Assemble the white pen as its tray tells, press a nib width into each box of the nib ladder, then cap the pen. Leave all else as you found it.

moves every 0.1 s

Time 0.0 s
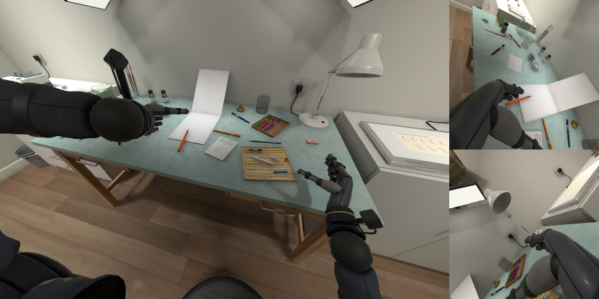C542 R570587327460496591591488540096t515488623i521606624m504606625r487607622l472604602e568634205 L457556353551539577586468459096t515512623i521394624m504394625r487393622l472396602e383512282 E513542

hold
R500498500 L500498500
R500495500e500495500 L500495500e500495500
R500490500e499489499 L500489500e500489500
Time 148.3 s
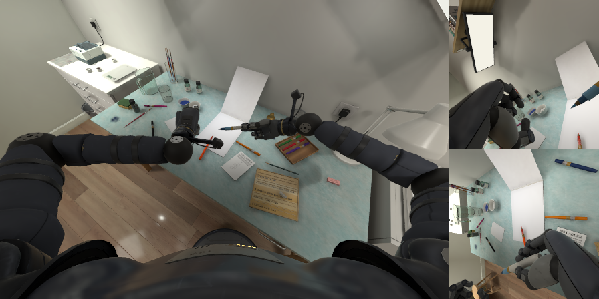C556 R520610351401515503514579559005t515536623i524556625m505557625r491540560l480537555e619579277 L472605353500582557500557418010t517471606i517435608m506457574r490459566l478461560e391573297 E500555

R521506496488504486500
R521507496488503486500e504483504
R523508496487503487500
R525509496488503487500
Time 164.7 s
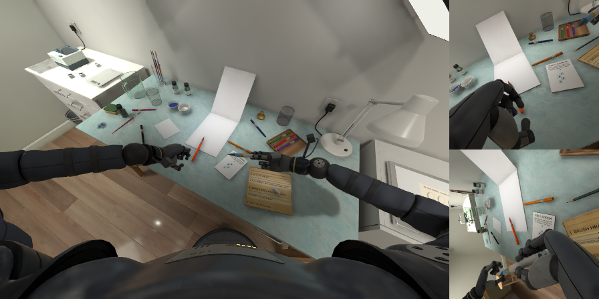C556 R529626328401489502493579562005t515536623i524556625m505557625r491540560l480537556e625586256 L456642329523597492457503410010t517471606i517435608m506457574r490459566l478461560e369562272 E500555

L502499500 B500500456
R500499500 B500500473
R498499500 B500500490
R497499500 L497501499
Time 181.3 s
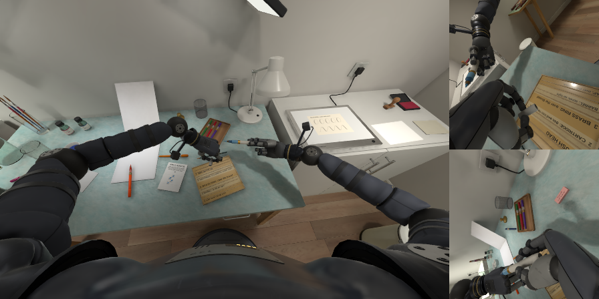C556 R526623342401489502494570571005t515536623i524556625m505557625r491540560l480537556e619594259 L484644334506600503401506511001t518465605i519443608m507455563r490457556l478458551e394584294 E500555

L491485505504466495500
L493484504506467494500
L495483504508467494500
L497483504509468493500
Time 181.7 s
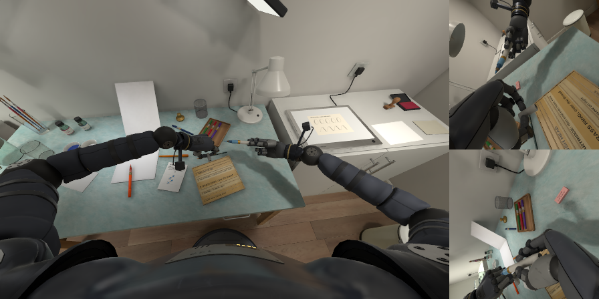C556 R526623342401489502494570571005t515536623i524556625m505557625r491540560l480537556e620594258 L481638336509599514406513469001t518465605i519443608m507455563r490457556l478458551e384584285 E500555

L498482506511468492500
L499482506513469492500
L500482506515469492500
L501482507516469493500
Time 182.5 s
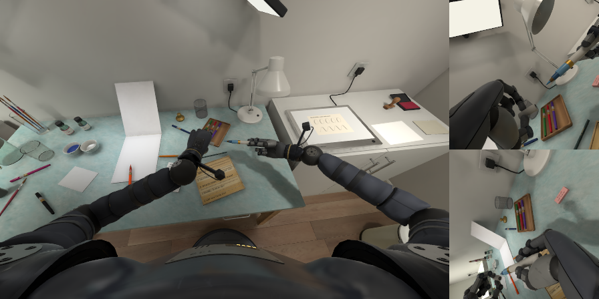C556 R526623342401489502494570571005t515536623i524556625m505557625r491540560l480537556e620594258 L481621343498581559475557421001t518465605i519443608m507455563r490457556l478458551e403616266 E500555

L517493503509481496500
L523499501
L517502501501498500500t500497500i501508495
hold
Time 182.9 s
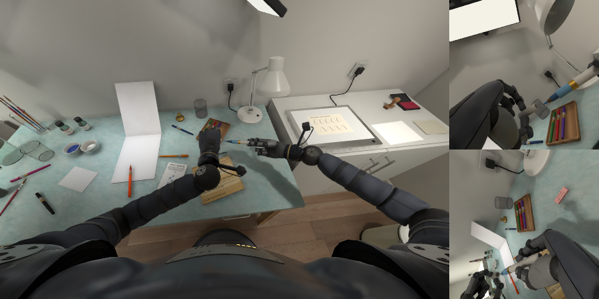C556 R526623342401489502494570571005t515536623i524556625m505557625r491540560l480537556e619594258 L488619344490576564491564423001t518465606i519443608m507455563r490457556l478458551e418623266 E500555

hold
hold
hold
hold
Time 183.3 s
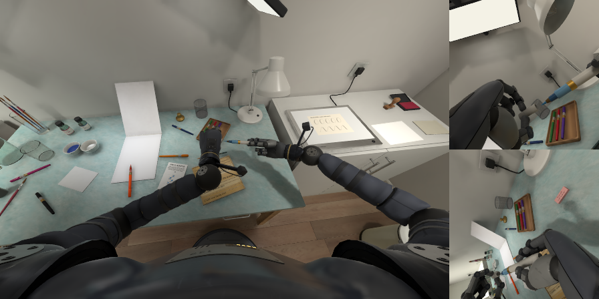C556 R526623342401489502494570571005t515536623i524556625m505557625r491540560l480537556e620594258 L488619344490576564491564424002t518466606i519443608m507455563r490457556l478458551e418623266 E500555

hold
R500500500
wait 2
L500501500t500495498l501501501
hold
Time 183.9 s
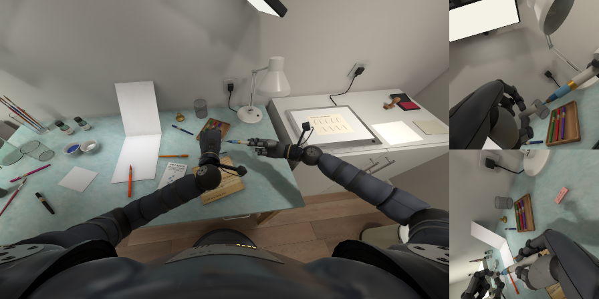C556 R526623342401489502494570571005t515536623i524556625m505557625r491540560l480537556e620595258 L488619344490576564491564423002t518466606i519443608m507455563r490457556l478459551e418623266 E500555

hold
Ll501501501
hold
Ll501501501
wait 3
L503501500500501498500
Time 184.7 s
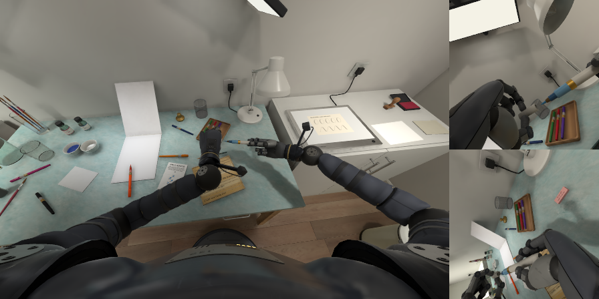C556 R526623342401489502494570571005t515536623i524556625m505557625r491540560l480537556e620595258 L488619344490576564491564424002t518466606i519443608m507455563r490457556l479461552e418623266 E500555

L507502499500503496500
L509502499
L510502500
L510501500
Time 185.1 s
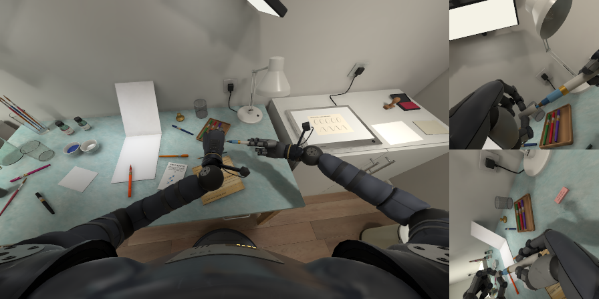C556 R526623342401489502494570571005t515536623i524556625m505557625r491540560l480537556e620595258 L492620344494576565491564424002t518466606i519443608m507455563r490457556l479461552e420623266 E500555

L509501500
hold
L502500500
L500500500
hold
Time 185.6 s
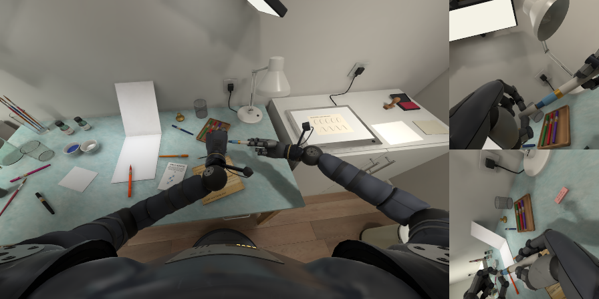C556 R526623342401489502494570571005t515536623i524556625m505557625r491540560l480537556e620595258 L494620344494576565491564424002t518466606i519443608m507455563r490457556l479461552e422624267 E500555

hold
L501500500
hold
L502501499
hold
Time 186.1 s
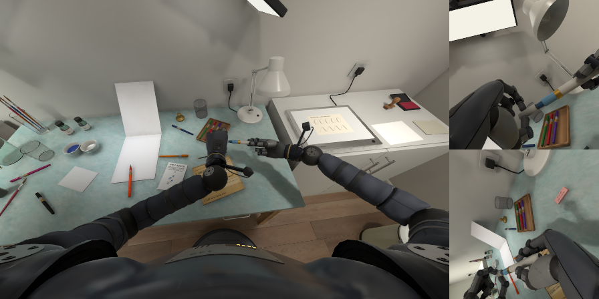C556 R526623342401489502494570571005t515536623i524556625m505557625r491540560l480537556e620595258 L495620344494576565491564424002t518466606i519443608m507455563r490457556l479461552e423624267 E500555

L501501500
hold
L500499501
hold
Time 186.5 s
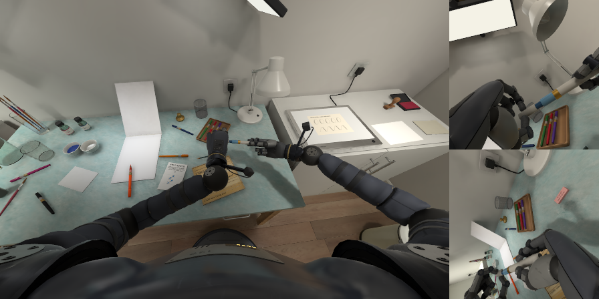C556 R526623342401489502494570571005t515536623i524556625m505557625r491540560l480537556e620595258 L495621344494576565491564424002t518466606i519443608m507455563r490457556l479461552e423624267 E500555

L501499500
L501499499e500499503
hold
L501501499
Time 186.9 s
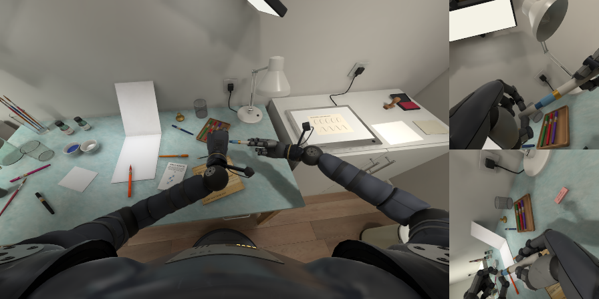C556 R526623342401489502494571571005t515536623i524556625m505557625r491540560l480537556e620594258 L495620344494576564491564424002t518466606i519443608m507455563r490457556l479461552e423624267 E500555

L502501500
L504500500
L505500500
L505500500
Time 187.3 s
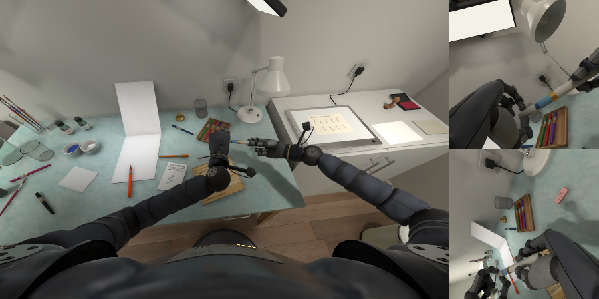C556 R526623342401489502494571571005t516536623i524556625m505557625r491540560l480537556e620594258 L497621344495576565491564424002t518466606i519443608m507455563r490457556l479461552e424624267 E500555

L504500500
L503500500
L502500500
hold
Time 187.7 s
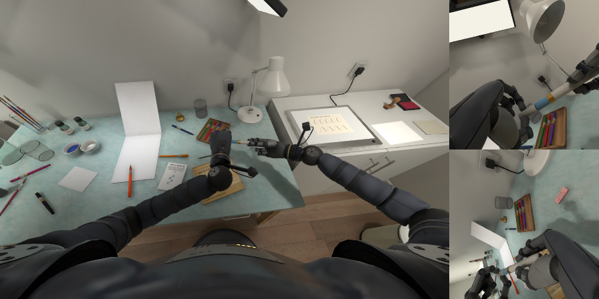C556 R526623342401489502494570571005t516536623i524556625m505557625r491540560l480537556e620594258 L498621344494576565491564424002t518466606i519443608m507455563r490457556l479461552e425624268 E500555

hold
hold
Li500505497m500501511r500502509l500500507
Lt501490496i501509495m500501508r500502506l500500504
L503501500500499499500t501486493i502513492m500500503r500500502l500499501
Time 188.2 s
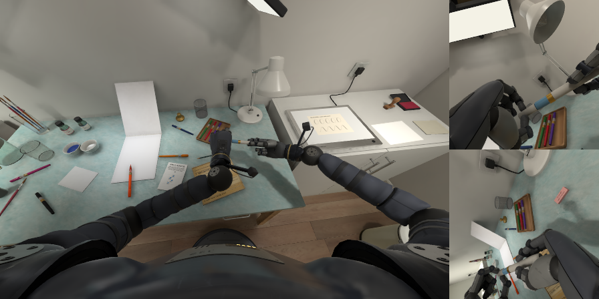C556 R526623342401489502494571571005t516536623i524556625m505557625r491540560l480537556e620594258 L498621344494576565491564424000t518465606i519443609m507457570r490459562l479461557e425624268 E500555

L506501500m500500497r500500497
L508501500500499499500t502488494i503514490r500500497l501499498
L509501499500499499500m500500497r500500497l500499498
L509501499500499499500i503515490m500500497l500500498
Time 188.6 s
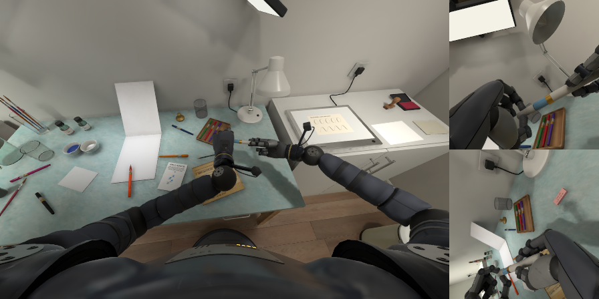C556 R527623342401489503494571571005t516537623i524556625m505557625r491540560l480537556e620594258 L501621345494576564494564424000t516464605i518443609m507457566r490459558l479459554e428625268 E500555

L509501499
L508501499500500499500t503489495m500499498r499499498l500499498
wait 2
Rl500499500 Lt504489495m500499499r500499499
hold
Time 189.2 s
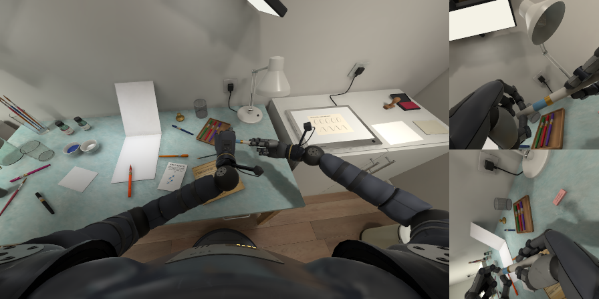C556 R527623342401490503495571571005t516536623i524555625m505557625r491540560l479537555e620594258 L502621345494576565495564424000t516464605i520443609m507455563r490457556l478458551e430625268 E500555

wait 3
L504500498
L500500498500501501500t504490496i502514491
L496499498500502501500t504491496i501513491
L493499499500502501500t504491497
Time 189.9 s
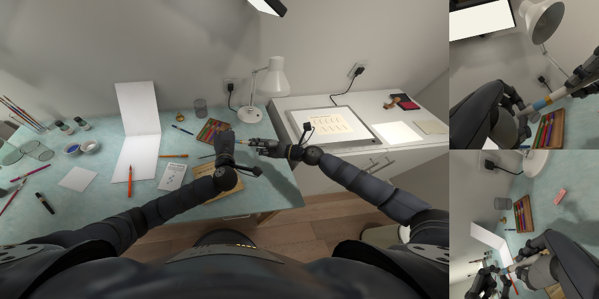C556 R527623342401489503494571571005t516536623i524555625m505557625r491540560l479537555e620594258 L501621344494576565493564424000t516464605i520443609m507455563r490457556l478458551e429625267 E500555

L491499500500502502500t503492497i501512492e488497503
hold
Li496512491
L501500499i494512490
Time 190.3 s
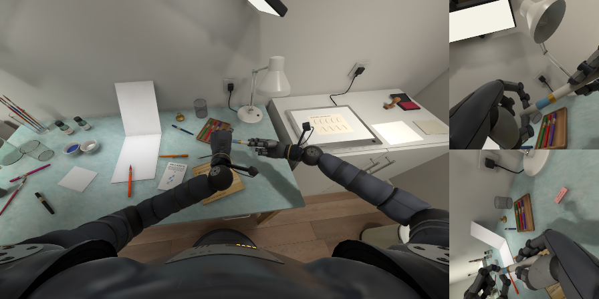C556 R526623342401489502494571571005t516536623i524555625m505557625r491540560l479537555e620594258 L499621345494576565491564424000t519464606i524443610m507455563r490457556l478458551e426624268 E500555

hold
Lt502492497i502511492
Lt502494498i502508494
Lt501498499i501503498
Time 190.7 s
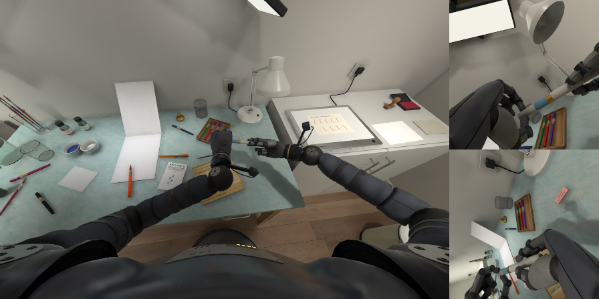C556 R526622342401489502494570571005t516536623i524556625m505557625r491540560l479537555e620594259 L499621344494576565491564424001t518465605i518443609m507455563r490457556l478458551e426624268 E500555

Lt500501500i500499500
Lt500502500i500498500
Lt499504501i499497500
Lt499505500i499496499
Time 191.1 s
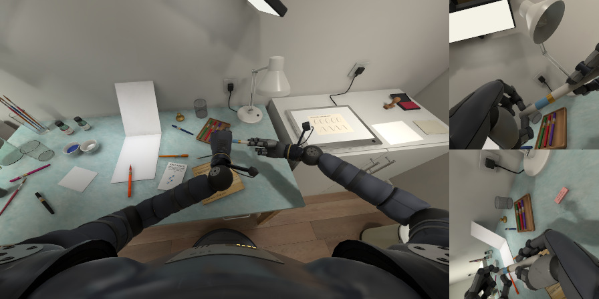C556 R526623342401489502494570571005t516536623i524555625m505557625r491540560l479537555e620594258 L498621345494576565491564424004t518467606i518441609m507455563r490457556l478458551e426624268 E500555

Lt499509502i499491499m500501505r500500503l500501501
Lt500505501m500500506r500501504l501503503
Lt500502500m500500506r500502507l501502505
Lm500500505r500501504l500501503
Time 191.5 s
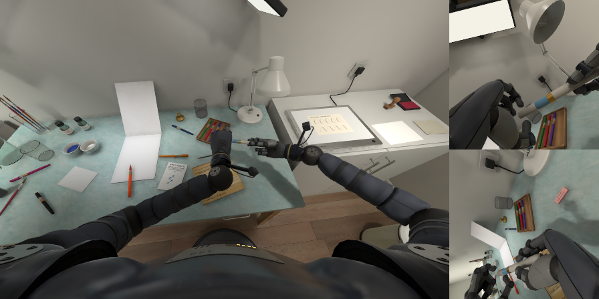C556 R526623342401489502494571571005t516536623i524555625m505557625r491540560l479537555e620594258 L498621345494576565491564424015t517474607i517432608m507455569r490459560l479461554e426624268 E500555

Lm500501505r500499503l500500502
Lr500500502l500500502
Lr500500502
Li500501499l501500502
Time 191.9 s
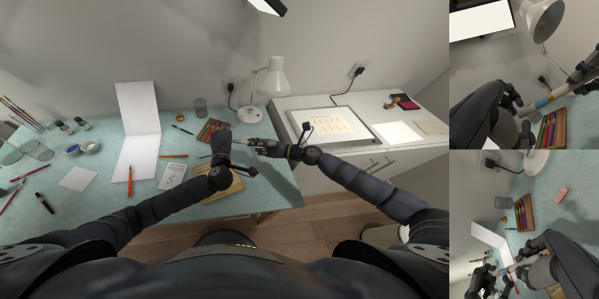C556 R526623342401489502494571571005t516536623i524555625m505557625r491540560l479537555e620594258 L498621345494576565491564424015t517474606i517432608m507456574r490459564l478461558e426624268 E500555

L502499499r500500502l501500502
L511495494500499502500r500501501
L522493491500499504500r500501501
L535497494500499503500
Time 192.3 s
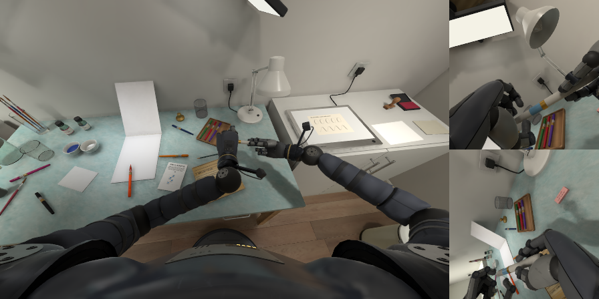C556 R526623342401489502494570571005t516536623i524555625m505557625r491540560l479537555e620594258 L505619342491576565490564424014t517474606i517433607m507456574r490459566l479461559e431625269 E500555

L540505499e537499507
L529510504
L512511508
L502507506
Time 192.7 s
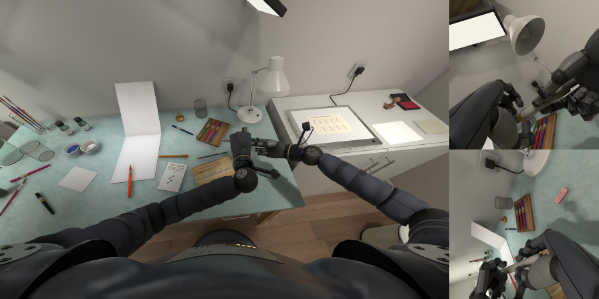C556 R526623342401489502494571571005t516536623i524555625m505557625r491540560l479537555e619594258 L515623344490576565490564424014t517474606i517433607m507456574r490460566l479461559e442624271 E500555

hold
hold
hold
hold
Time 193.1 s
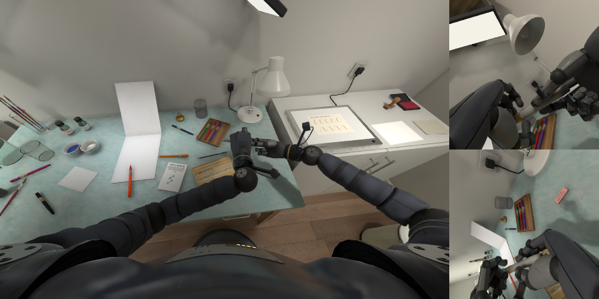C556 R526623342401489502494570571005t516536623i524555625m505557625r491540560l479537555e619594258 L515623344491576565490564424014t517474606i517433607m507456574r490460566l479461559e442624271 E500555

hold
Lt500496500i500504500
Lt500495500
Li500504500
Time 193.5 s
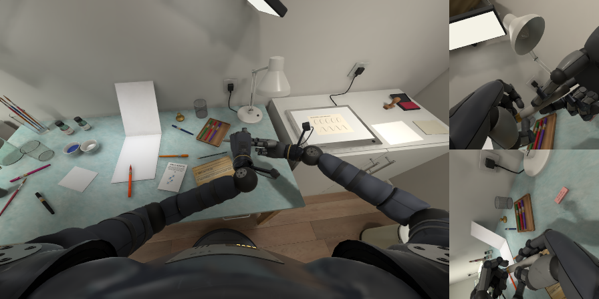C556 R526623342401489502494570571005t516536623i524555625m505557625r491540560l479537555e620594258 L515623344491576565490564424009t517470606i518436607m507456574r490460566l479461559e442624271 E500555

Li500505500
hold
Lt500498500i500505500
Lt500497500i500505500
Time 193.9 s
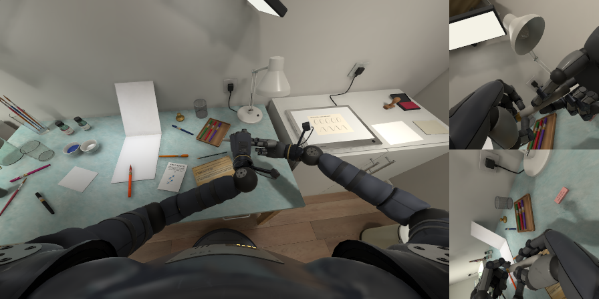C556 R526623342401489502494570571005t516536623i524555625m505557625r491540560l479537555e620594258 L515623344491576565490564424005t517468606i518441608m507456574r490460566l479461559e442624271 E500555

Lt500501500i500502500
Lt501499498i501502498
Lt501494497i501505496m500500497r500500497l500500498
Lt501491496i501507496
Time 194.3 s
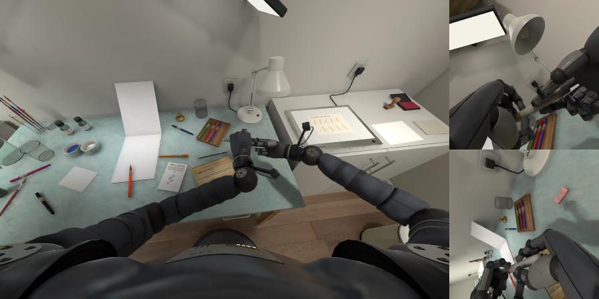C556 R526623342401489502494570571005t516536623i524555625m505557625r491540560l479537555e620594258 L515623344491576565490564424003t518467606i518442607m507456572r490460564l479461558e442624271 E500555

Lm500500497r500500497l501500497
Lt501492497i502509497m500500497r500500497
L501500499500500501500i502509496m500500497l501499498
L501500499500499502500m500500497r500500497l500500498
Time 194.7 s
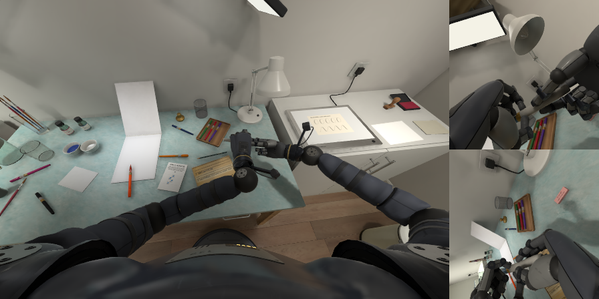C556 R526623342401489502494571571005t516536623i524555625m505557625r491540560l479537555e620594258 L515623344490576565489564424002t518466606i519442608m507456568r490460561l479460555e442624271 E500555

Lt501492496m500500497l500500498
L501500500500500501500m500500497r500499497l500500498
hold
Lm500500497r500499498l500499498
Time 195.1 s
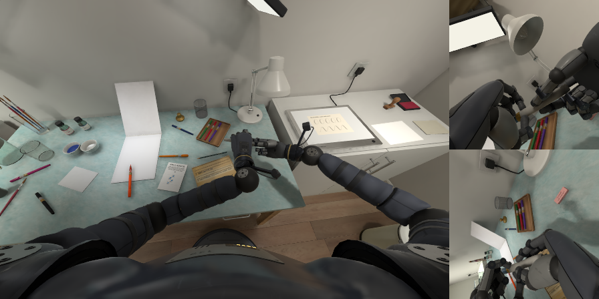C556 R526623342401489502494571571005t516536623i524555625m505557625r491540560l479537555e620594258 L515623344489576565489564424002t518466606i519442608m507456565r490459558l479460553e443624271 E500555

Ll501501501
hold
Ll501501501
Ll501501501
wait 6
Rt500507498i499497499m500496499
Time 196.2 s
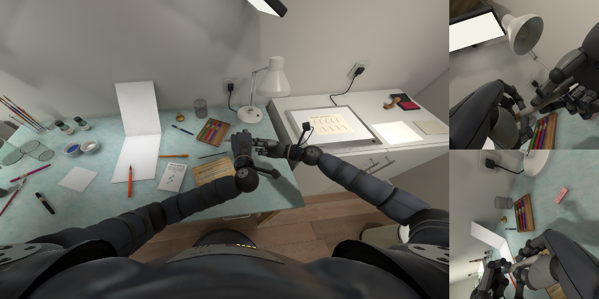C556 R526623342401489502494571571005t516536623i524555625m505557625r491540560l479537555e620594258 L515623344489576564489564424002t518466606i519442608m507456563r490459558l480462554e443624271 E500555

Rt501500500i500499500m500499500
Rt500498500i500502500m500501500
Rt500497500i500503500m500503500
Rt500497500i500504500m500504500
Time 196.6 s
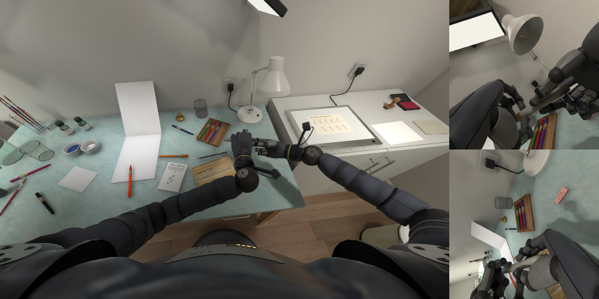C556 R526623342401489502494570571010t516533624i524558625m505559625r491540560l479537555e620594258 L515623344489576564489564424002t518466606i519442608m507456563r490459558l480462554e443624271 E500555

Rt500492500i500510500m500510500r500500502l500501501
Rt500492500i500511500m500512499l500501502
Rt499494501m501508500l500501502
Rm501503500r500500502l500501502
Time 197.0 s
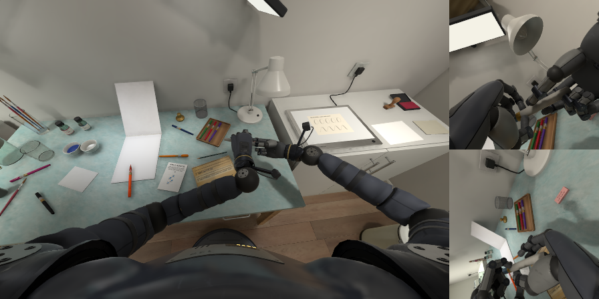C556 R526623342401489502494570571030t515525624i524569625m506571625r491540562l479538558e620594258 L515623344489576564489564424002t518466606i519442608m507456563r490459558l480462554e443624271 E500555

Rt500498500l500501502
Rt500499500m500499500r500500502l500501502
Ri499500500r500500502
hold
Rr499500502
R507501500 L495499500
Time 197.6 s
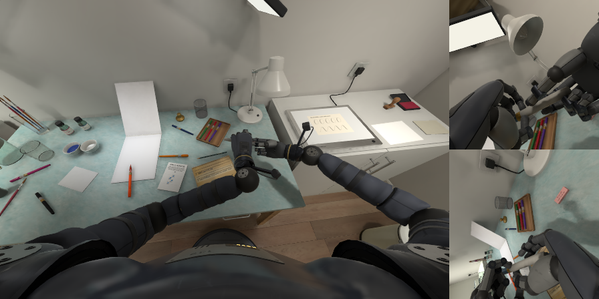C556 R526623342401489502494570571031t515524624i523570625m506570625r490540565l479539560e620594258 L515623344489576565489564424002t518466606i519442608m507456563r490459558l480462554e443624271 E500555

R521504499 L487498500
R531506499 L481497500
R533506498 L479497500
R534501499 L479501498498498498500
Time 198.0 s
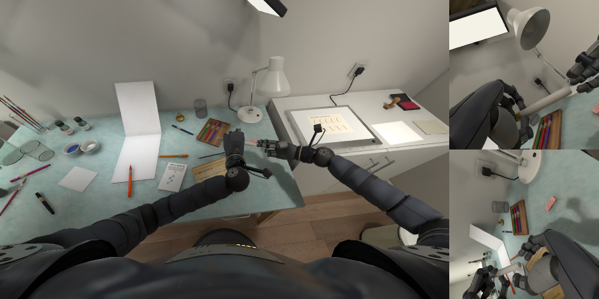C556 R539625341401489502494571571031t515524624i523570625m506570625r490540566l479539560e621594253 L507622344489576564489563423002t518466606i519442608m507456563r490459558l480462554e437625270 E500555

R537494499 L479509494495496495500
R539487499 L480518489491493493500e490505486
R541482498 L482524486489491492500
R532483499 L485526485489491491500
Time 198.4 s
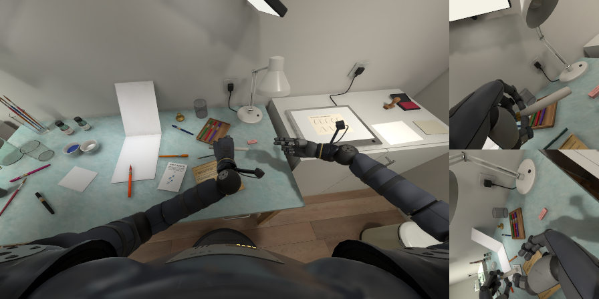C556 R556619341401489502494571571031t515524624i523570625m506570625r490540566l479539560e626588247 L499631339491585552504553415002t518466606i519442608m507456563r490459558l480462554e433627264 E500555

R516491500 L486527484489491490500
R503498500 L485527485488490490500
L484528485488490491500
L484528485488491491500e495503482
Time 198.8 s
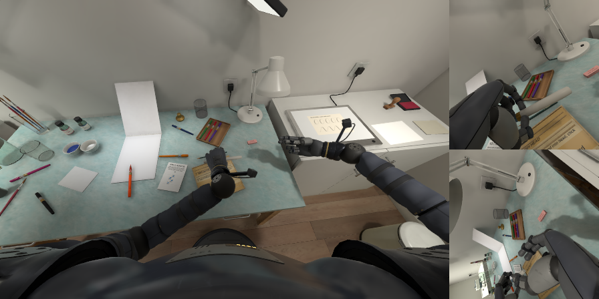C556 R558618341401489502494571571031t515524624i523570625m506570625r490540566l479539560e627586246 L493643332498593536523535409002t518466606i519442608m507456563r490459558l480462554e432629254 E500555

L485527485488491490500e493503483
Re501497501 L485527485488490490500e494502482
L484527485488490491500e495502481
L487521488491493493500
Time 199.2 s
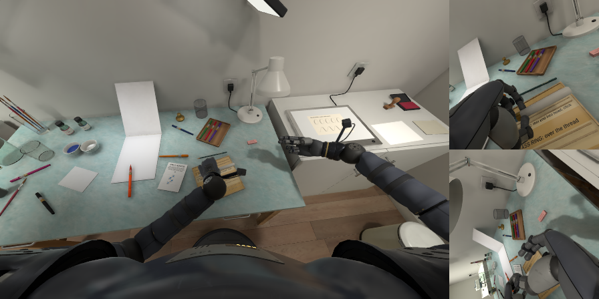C556 R558618341401489502494570571031t515524624i523570625m506570625r490540566l479539560e627586247 L487655325508598520539515409002t518466606i519442608m507456563r490459558l480462554e429630246 E500555

L494510494
hold
hold
hold
L500500500
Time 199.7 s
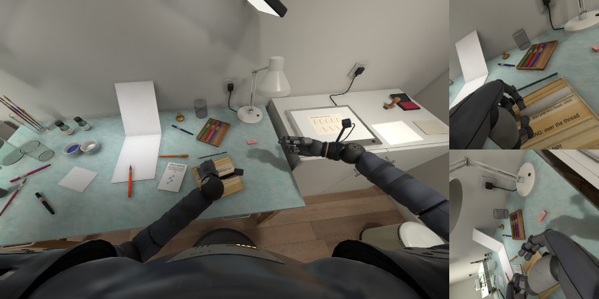C556 R558618341401489502494570571031t515524624i523570625m506570625r490540566l479539560e627586247 L486656324509598518541513410002t518466606i519442608m507456563r490459558l480462554e428631244 E500555

hold
L500507501497499501500
L501520502491497503500
L502529503488496505500
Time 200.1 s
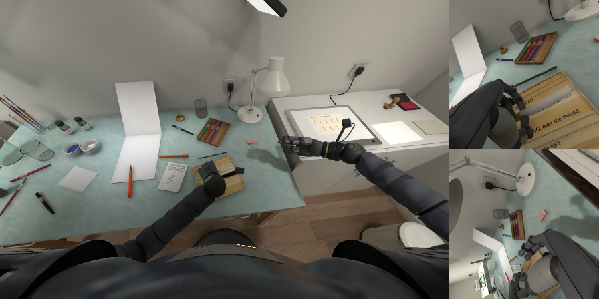C556 R558618341401489502494570571031t515524624i523570625m506570625r490540566l479539560e628586247 L486662324506599510543507410002t518466606i519442608m507456563r490459558l480462554e431631246 E500555

L502529503489496505500
L501523502492497503500
L500516501496499501500
L499511500
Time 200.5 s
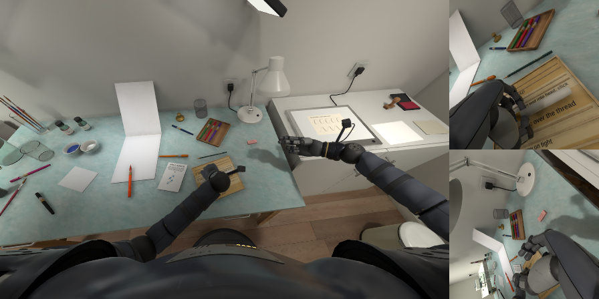C556 R558618341401489502494570571031t515524624i523570625m506570625r490540566l479539560e627586247 L486671325502600500545500411002t518466606i519442608m507456563r490459558l480462554e436631248 E500555

L499509499
L500507499
hold
L500500500
